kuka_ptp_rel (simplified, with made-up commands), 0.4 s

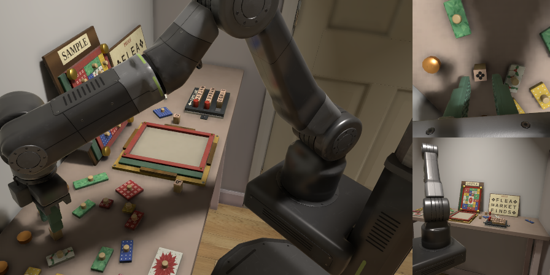R joints -76 51 62 0 68 -20, 274 582 53, 0 0 -100, -99 -11 0, 27. Torso joints 370. Camera -216 677 575, 57 -58 -58, -67 -74 7

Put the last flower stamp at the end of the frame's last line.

PTP_REL {A1 0.03, A2 0.30, A3 0.12, A4 0.00, A5 -0.41, A6 -0.03}
